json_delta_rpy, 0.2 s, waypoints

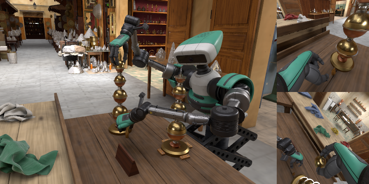R 601 -86 427, 1 -1 -100, 90 44 0, 39, tips 15 17 124, 24 71 125, 6 71 126, -10 43 58, -22 41 53. L 586 -48 89, -29 -49 -82, -86 50 1, 21, tips 15 -21 125, 15 -72 125, 6 -43 74, -10 -40 66, -21 -39 60. Base. Camera 950 877 578, -41 -87 -29, -91 42 2

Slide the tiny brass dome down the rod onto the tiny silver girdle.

{"right": {"position": {"x": -35.1, "y": 34.2, "z": 6.5}, "rotation": {"roll": 0.5, "pitch": 0.2, "yaw": 4.5}, "grip": 0.25, "thumb": {"thumb_x": 0.7, "thumb_y": 8.9, "thumb_z": -1.0}, "index": {"index_x": -0.6, "index_y": -3.6, "index_z": -0.7}, "middle": {"middle_x": 0.0, "middle_y": -4.6, "middle_z": -1.1}, "ring": {"ring_x": -0.1, "ring_y": 0.1, "ring_z": -0.3}, "little": {"little_x": 0.3, "little_y": 0.0, "little_z": 0.0}}, "left": {"position": {"x": -0.5, "y": -0.1, "z": 0.2}, "thumb": {"thumb_x": 0.1, "thumb_y": 0.1, "thumb_z": 0.0}, "index": {"index_x": -0.2, "index_y": 0.7, "index_z": 0.1}, "middle": {"middle_x": -0.8, "middle_y": 0.0, "middle_z": 0.2}, "ring": {"ring_x": -0.1, "ring_y": -0.3, "ring_z": -0.6}, "little": {"little_x": 0.2, "little_y": 0.0, "little_z": 0.1}}, "base": {"forward": 0.1, "left": 0.1, "turn_left": 0.0}}
